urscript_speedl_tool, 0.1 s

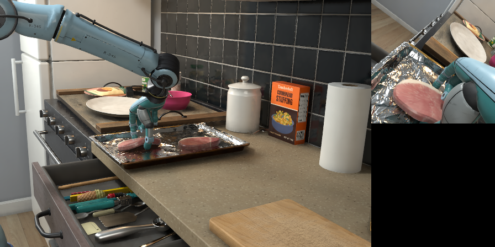R -127 372 1211, 0 100 0, -49 0 87, 47, tips 17 12 145, 18 101 148, 8 52 89, -12 48 79, -26 46 71. Camera 395, 1 25 97, 100 -3 0

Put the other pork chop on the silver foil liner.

speedl(in_tool([0.000, 0.000, 0.000, 0.00, 0.00, 0.00]), a=5)
rq_move(128)
set_thumb([0.027, -0.056, -0.004])
set_index([0.000, 0.033, -0.005])
set_middle([0.000, 0.000, 0.000])
set_ring([0.000, 0.000, 0.000])
set_little([0.000, 0.000, 0.000])
